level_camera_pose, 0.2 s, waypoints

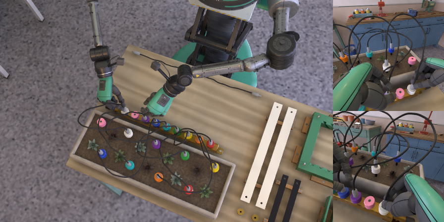R -268 1322 538, 45 85 -26, -38 -8 -92, 0, tips 16 40 125, 17 56 127, 7 44 69, -10 41 61, -22 40 55. L -170 1272 516, -53 82 22, 39 1 92, 3, tips 15 -34 124, 16 -60 125, 6 -43 74, -10 -40 66, -22 -39 60. Base. Camera 1413, -6 93 36, 100 7 0
R433830385545585474462492408000t500500500i500500500m500500500r500500500l500500500 L457818379447582522539501592003t500500500i500500500m500500500r500500500l500500500 B500500500

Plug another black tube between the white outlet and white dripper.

R433831385545585474462492408002t499493500i499505499m500500505r500499505l500500503 L457818379447582522539501592000t500496500i500504500m499500500
